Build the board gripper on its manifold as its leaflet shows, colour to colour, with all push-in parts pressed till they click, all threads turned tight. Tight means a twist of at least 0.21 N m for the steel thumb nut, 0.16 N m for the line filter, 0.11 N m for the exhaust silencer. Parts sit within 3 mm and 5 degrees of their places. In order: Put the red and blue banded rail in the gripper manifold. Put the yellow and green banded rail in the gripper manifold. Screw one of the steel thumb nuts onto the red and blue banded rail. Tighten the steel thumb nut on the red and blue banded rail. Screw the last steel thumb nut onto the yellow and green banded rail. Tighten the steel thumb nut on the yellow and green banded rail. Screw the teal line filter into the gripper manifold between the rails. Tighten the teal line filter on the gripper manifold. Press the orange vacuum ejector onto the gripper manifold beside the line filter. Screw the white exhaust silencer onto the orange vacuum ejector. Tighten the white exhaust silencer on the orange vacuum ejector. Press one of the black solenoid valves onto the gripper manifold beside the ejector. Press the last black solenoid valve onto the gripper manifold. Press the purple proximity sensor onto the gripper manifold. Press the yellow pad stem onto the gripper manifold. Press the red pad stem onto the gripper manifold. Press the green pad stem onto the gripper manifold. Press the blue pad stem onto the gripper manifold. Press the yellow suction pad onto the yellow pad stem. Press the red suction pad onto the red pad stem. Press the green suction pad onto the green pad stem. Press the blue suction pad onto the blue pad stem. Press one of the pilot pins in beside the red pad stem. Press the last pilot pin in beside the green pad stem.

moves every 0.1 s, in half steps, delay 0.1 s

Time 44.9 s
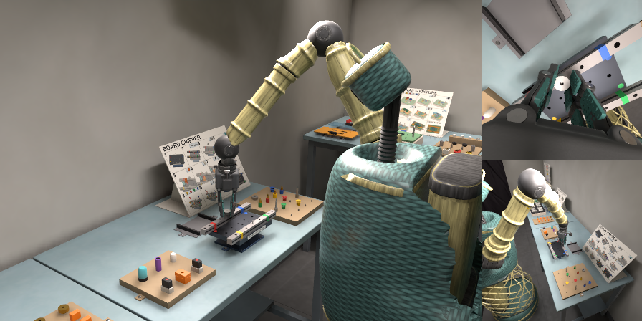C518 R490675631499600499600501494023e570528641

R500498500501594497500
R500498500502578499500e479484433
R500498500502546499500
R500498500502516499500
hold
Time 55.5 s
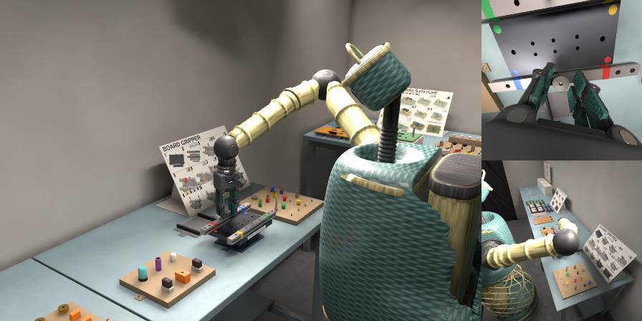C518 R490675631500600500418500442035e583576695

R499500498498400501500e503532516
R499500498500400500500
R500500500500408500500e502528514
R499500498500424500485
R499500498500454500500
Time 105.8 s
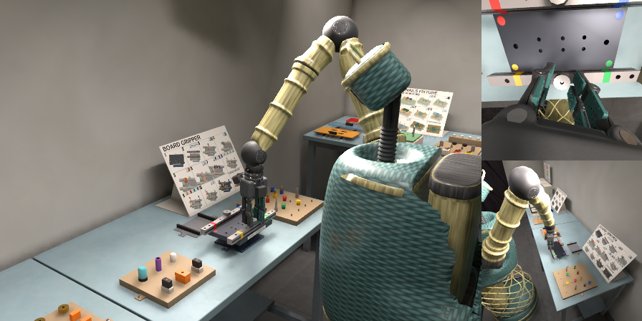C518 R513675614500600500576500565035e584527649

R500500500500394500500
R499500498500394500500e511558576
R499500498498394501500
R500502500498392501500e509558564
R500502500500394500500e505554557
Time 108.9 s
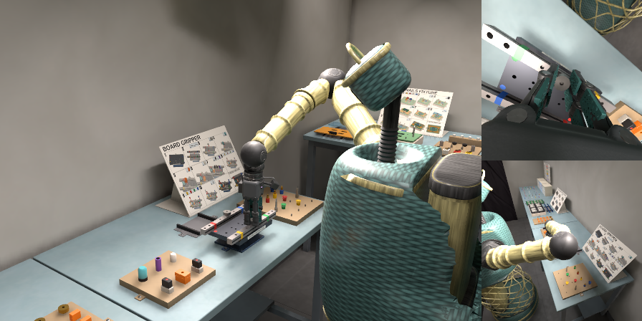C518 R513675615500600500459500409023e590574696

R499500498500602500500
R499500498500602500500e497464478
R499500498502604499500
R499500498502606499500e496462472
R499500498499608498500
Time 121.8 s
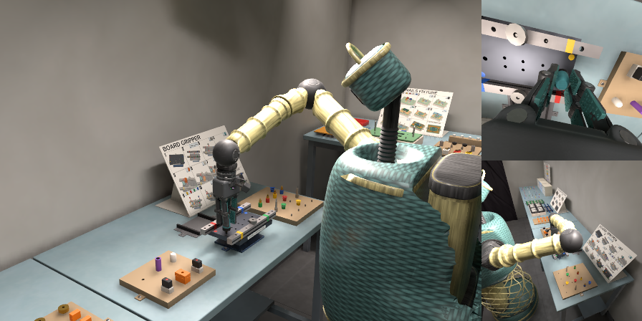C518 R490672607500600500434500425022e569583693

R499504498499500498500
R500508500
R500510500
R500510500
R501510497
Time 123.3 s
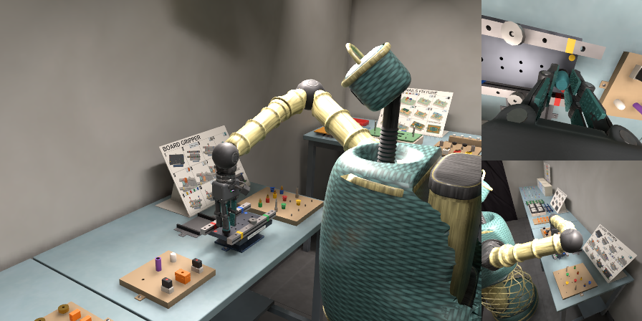C518 R490674607500600500434500425022e568584693

R501506497502574499500
R501506497499594498500e498474486
R501506497499604498500e498474486
R501506497501606497500
R501506497501606497500e497464478
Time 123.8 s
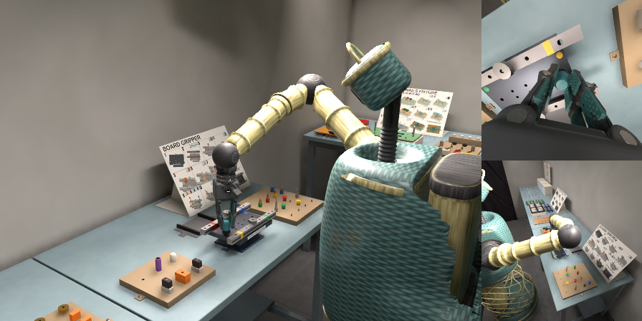C518 R490674607500600500401500487022e569577690

R501506497502606499500
R501506497500604500500e499464475
R499506498499606498500
R499506498499606498500e495460470
R499506498501606497500e494460468
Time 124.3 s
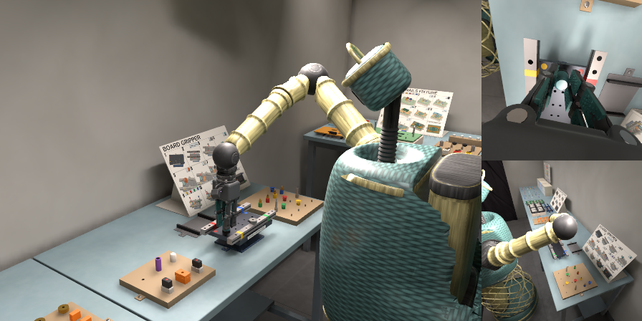C518 R490674607500600500435500576022e569566683

R499506498501606497500
R501506497502606499500e496454459
R501506497502606499500
R500506500499606498500e495450451
R502506499499606498500e494450447
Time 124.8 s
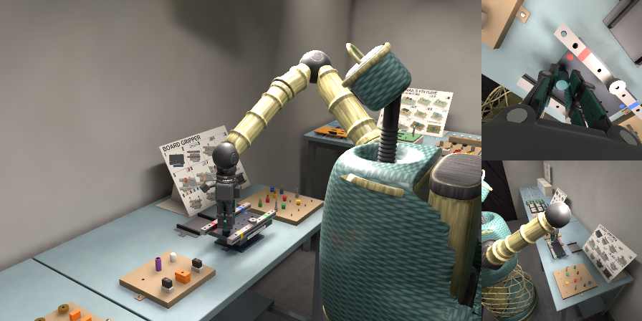C518 R490674607500600500529500596022e568554673

R501506497502606499500e492448442
R501504497502606499500
R502504499501606497500e490446428
R502504499501608497500e489448424
R502504499501604497500
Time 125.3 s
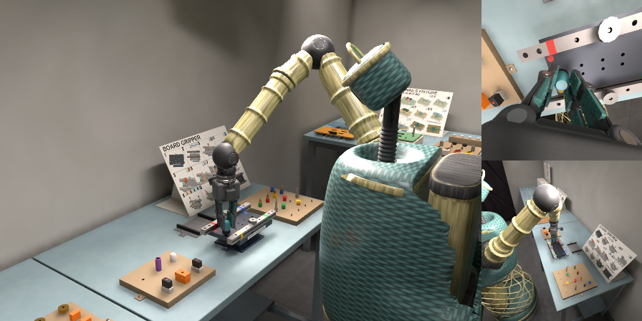C518 R490675607500600499596500528022e568540657

R502504499502590499500e488458422
R502504499502572499500
R500504500501542497500
hold
hold
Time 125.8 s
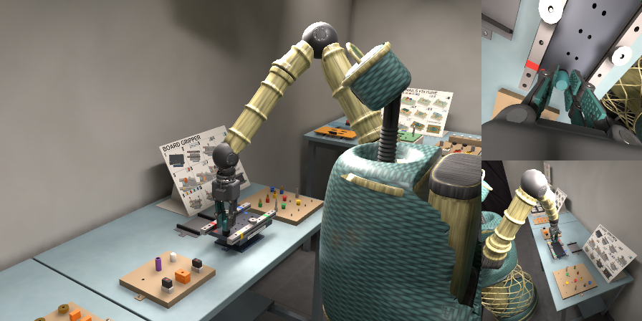C518 R490675607500600499590500457022e566530641

R502500499500500500510
R502498499500498500500
R500498500500478500500e504510520
R499498498500454500500e504522541
R500500500500426500500e505536563
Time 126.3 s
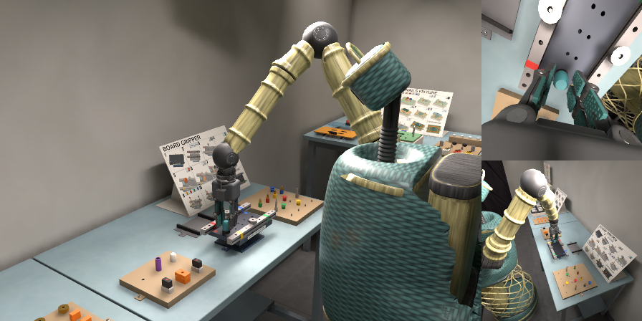C518 R490674607500600500593500462033e566531642

R500500500500404500500e505548578
R500500500500394500500
R498500501500394500500e504556574
R499500498500392500500
R500502500500394500500e503556564
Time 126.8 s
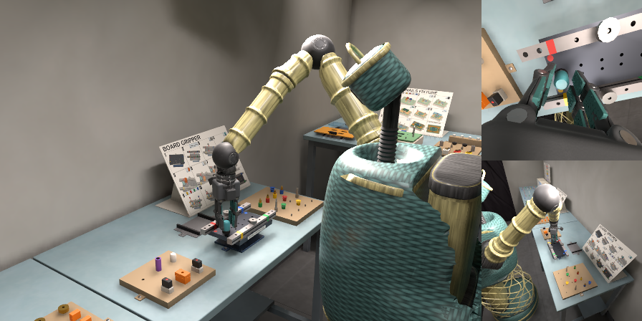C518 R490674607500600500588500548033e568543661

R499502498500394500500
R499502498498392501500e500556554
R499500498498394501500e501556552
R500500500500394500500e501554544
R500500500500392500500
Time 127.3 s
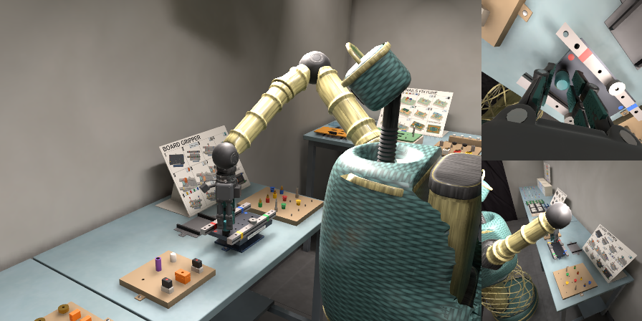C518 R490674607500600500506500600033e569558677

R499500498500392500500e500546534
R499500498500394500500
R500502500500394500500e499544530
R500502500500392500500
R500500500498394501500e499542525
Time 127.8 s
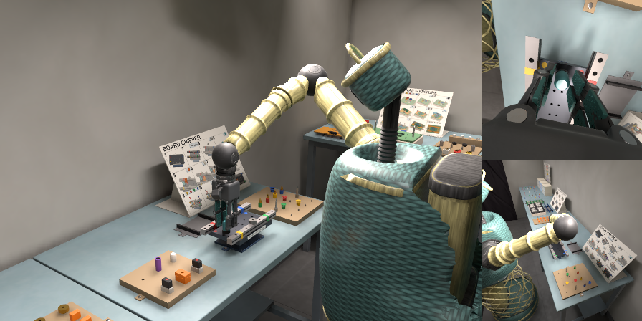C518 R490674607500600500418500557033e568570685

R499500498498396501500e499542523
R500502500500396500500e498538520
R500500500500398500500e499534517
R499498498500400500500
R499500498500398500500e496534514
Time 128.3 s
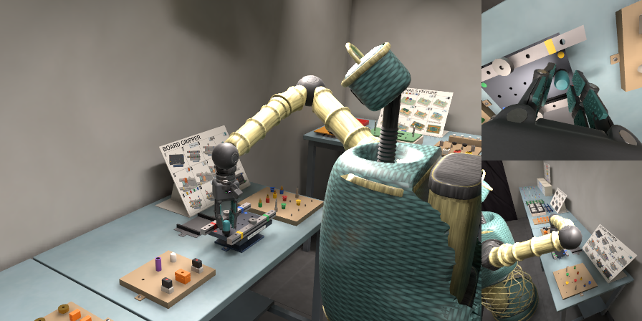C518 R490674607500600500407500462033e568581691

R500502500500398500500
R500502500498398501500e500532515
R500500500498398501500e500532513
R500500500500408500500
R500500500500420500485e498522507
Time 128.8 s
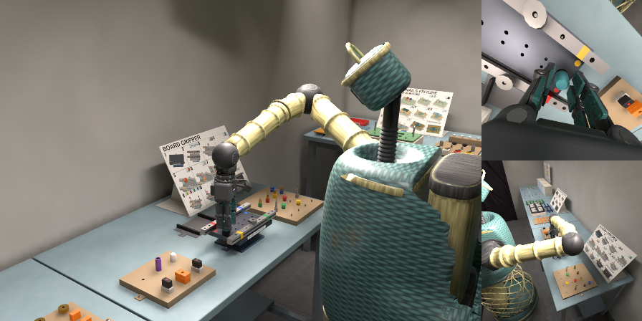C518 R490674607500600500479500402033e568589695

R499500498500446500500
hold
R500500500
R500500500500500500500
hold
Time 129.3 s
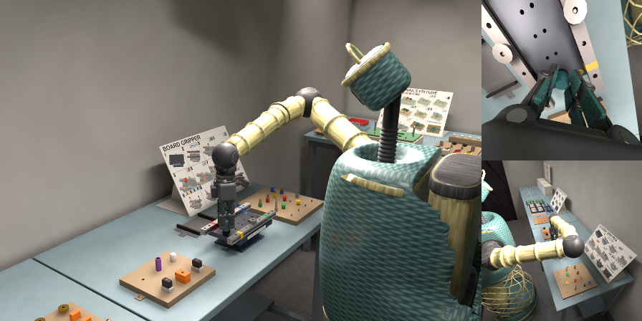C518 R490674607500600500520500402023e568592696

hold
R500500500500524500500
R500500500500550500500e501490496
R500500500500574500500
R500500500500592500500e501476491
R500500500502600499500e499474490
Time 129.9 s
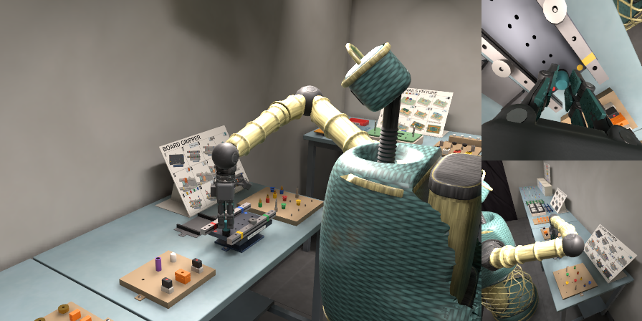C518 R490674607500600499486500401023e568590695

R500500500502602499500
R500500500502602499500e500470485
R500500500502602499500
R500500500501602497500e499468484
R500500500501602497500
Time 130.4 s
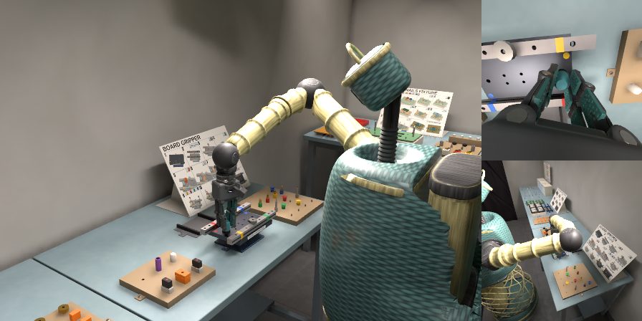C518 R490674607500600500411500455023e569582692

R500500500502602499500e499466482
R499500498502602499500
R500500500500604500500e499462477
R500500500502606499500e501462477
R500500500501606497500
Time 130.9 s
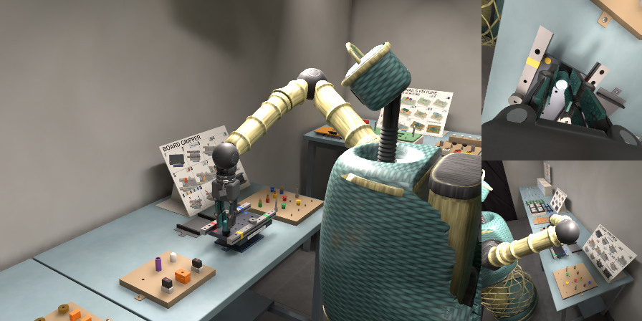C518 R490674607500600500413500549023e569572687

R500500500499606498500e499456469
R499500498502608499500e499456469
R499500498502608499500
R500500500500608500500e500450460
R500500500502606499500e498452459
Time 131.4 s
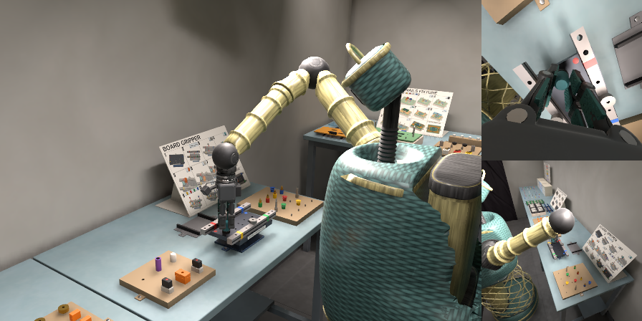C518 R490675607500600500496500600023e569560678

R500500500501608497500
R500500500501608497500e496446445
R502500499502608499500
R502500499502608499500e496444434
R502500499502606499500
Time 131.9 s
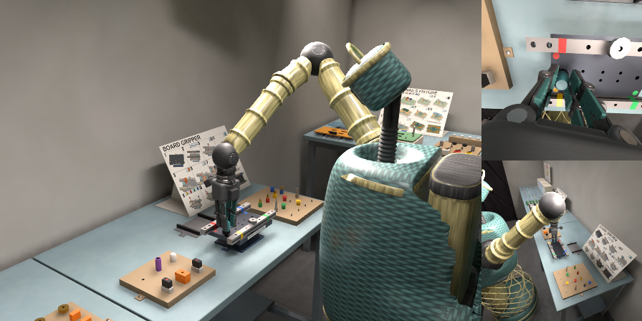C518 R490675607500600499583501556023e568546664

R502500499501606497500e490446421
R502500499501598497500e490454426
R502500499501584497500
R502500499501556497500e493474450
R502500499502526499500
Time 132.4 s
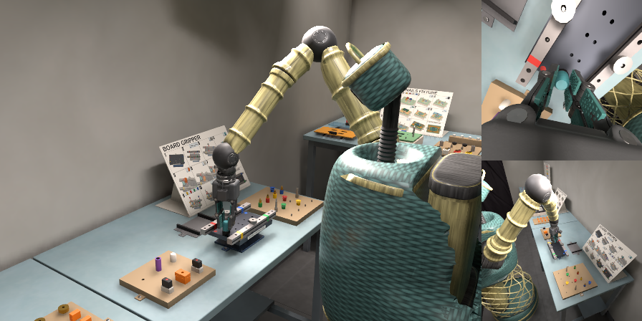C518 R490675607500600499594500466023e567533646

hold
hold
R502500499501498497510
R502500499501496497500
R500498500500476500500e503512522
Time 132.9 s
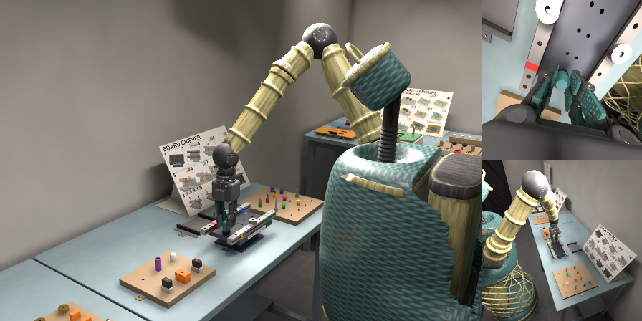C518 R490675607500600500590500455027e566531642

R499498498500452500500e505524542
R500500500500424500500e504536561
R500502500500404500500e505548576
R500502500500394500500
R500502500500392500500e504556574
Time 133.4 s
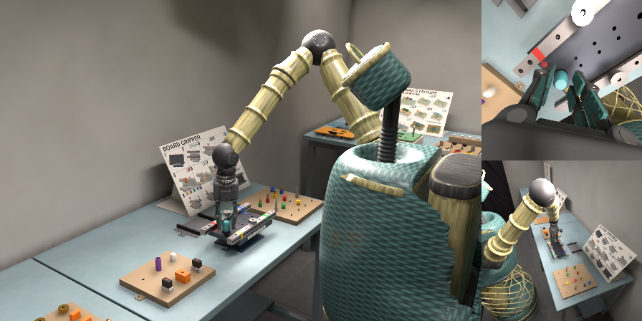C518 R490675607500600500600500508033e567538655

R499500498498394501500
R500500500498394501500e502558562
R500500500500394500500e503556556
R500500500500392500500
R499502498500394500500e501552544
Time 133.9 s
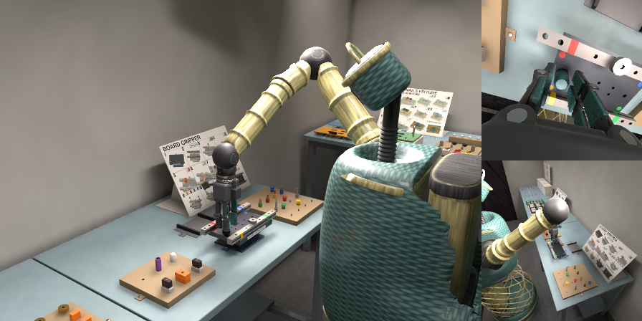C518 R490675607500600500545500589033e568554673

R499500498500394500500
R500502500500392500500e499550538
R500500500500392500500
R500500500498392501500e499546532
R499500498498394501500e499546530
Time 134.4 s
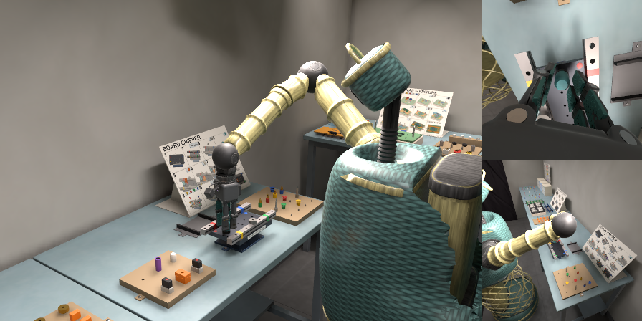C518 R490675607500600500447500585033e569567683

R500502500500396500500e497542524
R500502500500396500500e498538520
R499500498500398500500e498536520
R499498498500400500500
R500500500500398500500e499534517
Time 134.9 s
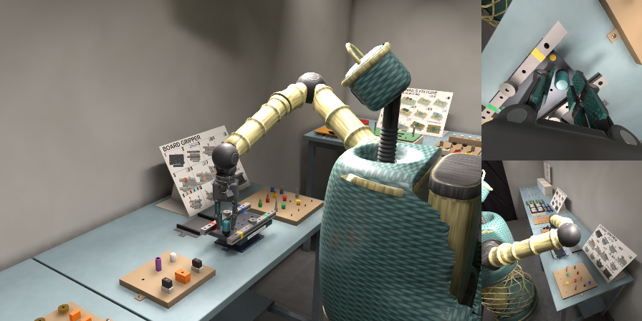C518 R490675607500600500400500502033e568578690

R500500500498396501500
R500502500498398501500e500532515
R499500498500400500500e498532515
R499500498500398500500
R500500500500398500500e500528513
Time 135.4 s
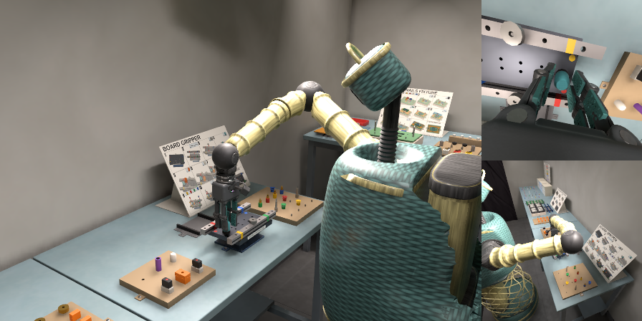C518 R490675607500600500442500419033e568587694

R500500500500406500500
R500500500500418500500e499524509
R499500498500444500485
R499502498500474500500
R499500498
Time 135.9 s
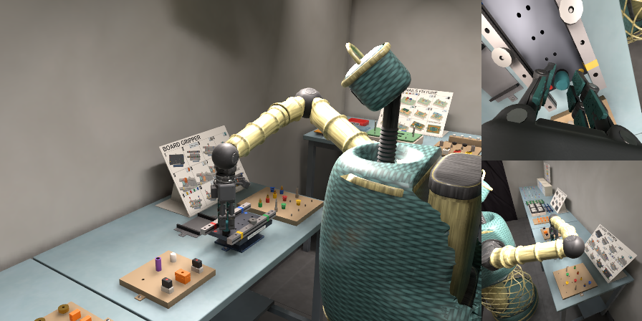C518 R490675607501600500517500401028e567593696

hold
hold
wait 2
R500500500500524500500
R500500500500550500500e501490497
R500500500500574500500
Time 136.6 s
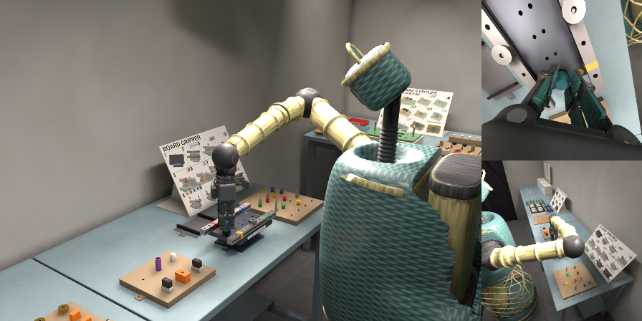C518 R490675607500600500513500401023e567592696

R500500500500592500500e501476491
R500500500500600500500e501476489
R500500500500602500500e500476487
R500500500502602499500
R500500500502602499500e500468485
